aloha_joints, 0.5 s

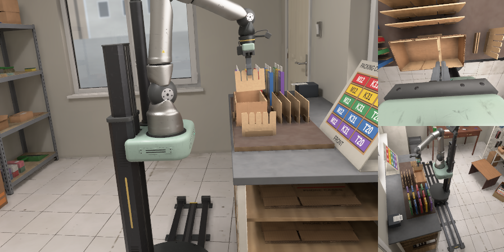R joints -32 0 -6 115 -2 64 26, 391 165 1089, 4 -1 -100, 1 -100 1, 2. Torso joints 496. Base. Camera 298 -1296 1251, -12 96 -25, 99 11 -7
[-0.552, -0.002, -0.099, 2.000, -0.027, 1.111, 0.459, 0.02, 0.496, 0.000, 0.000, 0.000]

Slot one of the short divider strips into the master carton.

[-0.653, 0.109, 0.006, 1.921, -0.043, 1.065, 0.676, 0.00, 0.496, 0.000, 0.000, 0.000]
